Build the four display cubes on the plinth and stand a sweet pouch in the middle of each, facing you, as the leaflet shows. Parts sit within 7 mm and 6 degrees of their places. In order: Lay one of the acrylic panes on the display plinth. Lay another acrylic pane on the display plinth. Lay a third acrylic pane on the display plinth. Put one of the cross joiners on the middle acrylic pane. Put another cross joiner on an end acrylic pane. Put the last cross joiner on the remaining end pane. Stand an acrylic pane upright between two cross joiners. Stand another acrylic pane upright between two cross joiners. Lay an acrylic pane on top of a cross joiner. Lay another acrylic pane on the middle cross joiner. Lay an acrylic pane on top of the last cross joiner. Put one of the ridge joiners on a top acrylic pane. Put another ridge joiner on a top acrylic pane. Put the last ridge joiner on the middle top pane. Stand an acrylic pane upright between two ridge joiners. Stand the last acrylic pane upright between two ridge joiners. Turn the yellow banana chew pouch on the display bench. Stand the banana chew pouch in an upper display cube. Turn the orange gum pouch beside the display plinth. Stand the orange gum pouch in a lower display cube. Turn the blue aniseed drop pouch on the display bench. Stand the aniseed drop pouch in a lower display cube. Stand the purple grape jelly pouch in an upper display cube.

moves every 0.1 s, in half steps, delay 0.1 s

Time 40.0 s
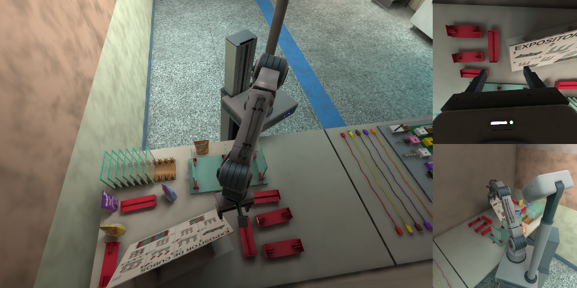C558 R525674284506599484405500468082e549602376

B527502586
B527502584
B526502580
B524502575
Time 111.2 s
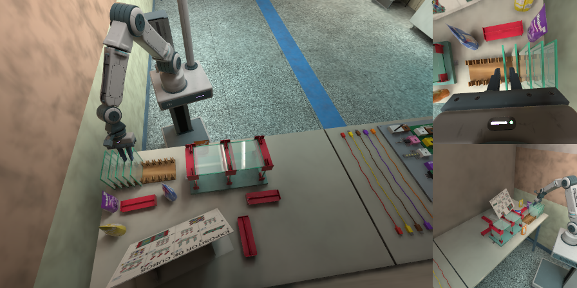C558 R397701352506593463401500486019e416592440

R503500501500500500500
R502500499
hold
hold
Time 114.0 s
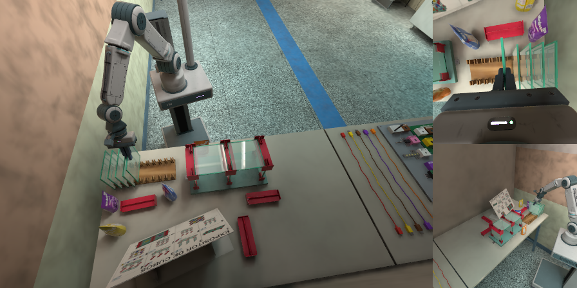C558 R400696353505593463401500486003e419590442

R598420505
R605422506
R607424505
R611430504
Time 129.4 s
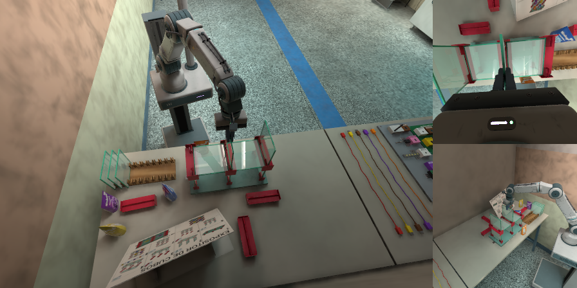C558 R511666357502599484401500487003e463598441

R500512500
R498512501
R498510501
R500510500
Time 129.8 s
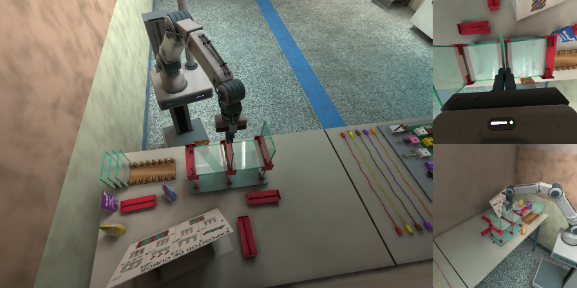C558 R511668357502599484401500487003e463598441

R500512500
R500512500
R500510500
R500508500
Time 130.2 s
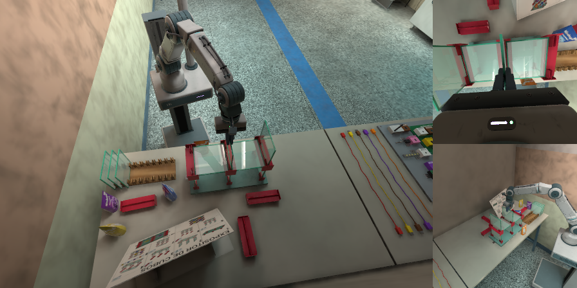C558 R511671357502599484401500487003e464598440

hold
hold
R500500500
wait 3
R500500500500500500516
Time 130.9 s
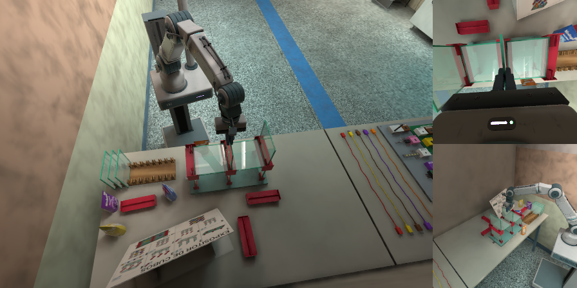C558 R511671357502599484401500487003e464598440

hold
hold
hold
R500496500
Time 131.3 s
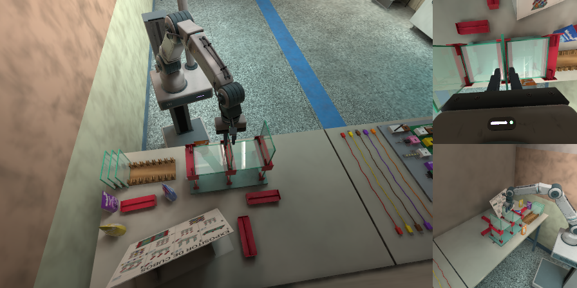C558 R511671357502599484401500487019e464598440

R500478500
R499456498
R496444500
R491444501
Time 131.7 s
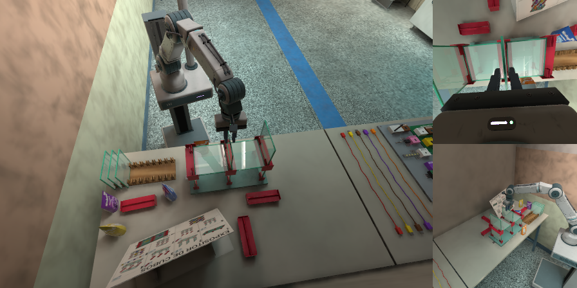C558 R511666357502599484401500486019e463598441

R469460499
R443480498
R410500497
R387510497
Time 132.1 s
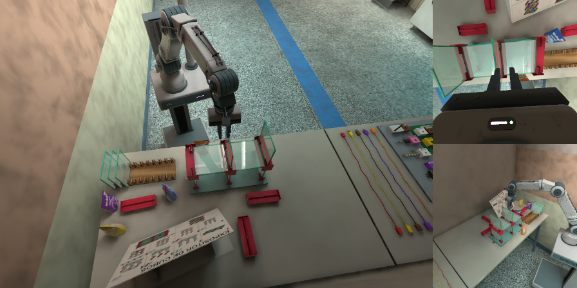C558 R500659357502599484401500486019e457593444

R377518495
R375524496
R375528496
R374530495
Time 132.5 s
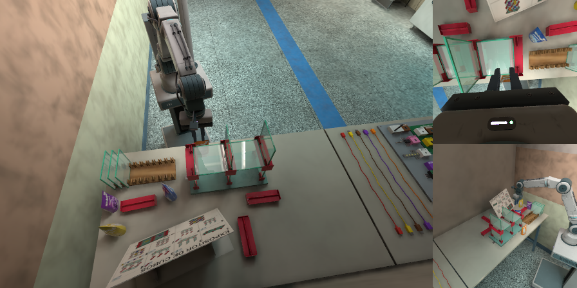C558 R478663356502599484401500486019e449589447

R376530494
R377532495
R377534495
R377536495
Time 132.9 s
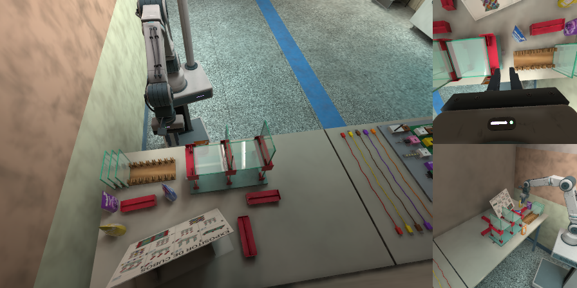C558 R449670355502599484401500487019e438587448

R377538495
R377538495
R378540497
R379540494
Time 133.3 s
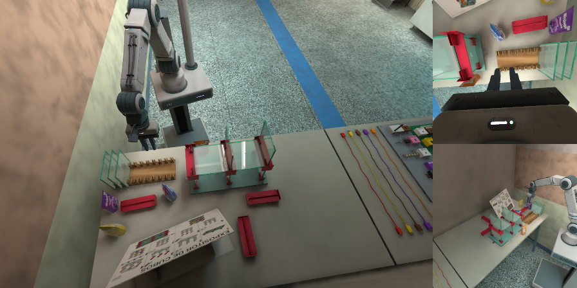C558 R423678353502599484401500486019e430588445

R380542496
R380544496498498501500
R382548497
R386550495
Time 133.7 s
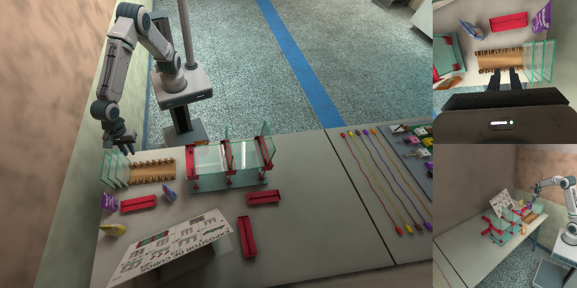C558 R401686353502599483401500486019e422591440

R403552496
R422550497
R453544499
R479540500
